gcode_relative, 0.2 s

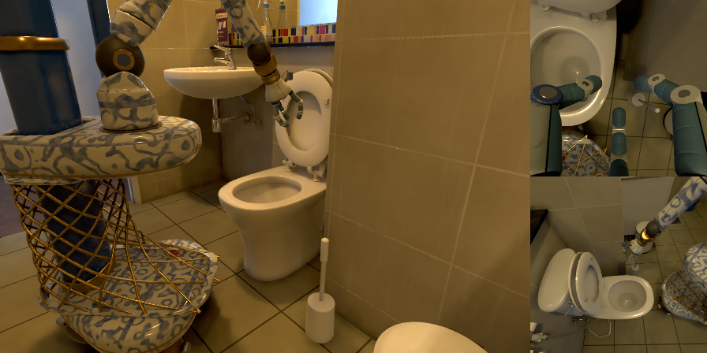R 482 309 720, 40 26 -88, 45 -89 -7, 44, tips 0 -30 147, 25 15 147, -26 16 146. Camera 486 -818 940, -8 93 -36, 100 8 -1

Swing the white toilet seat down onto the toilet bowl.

G91 G1 X11.1 Y41.8 Z24.0 A2.2 B-0.1 C-1.0 S44.0
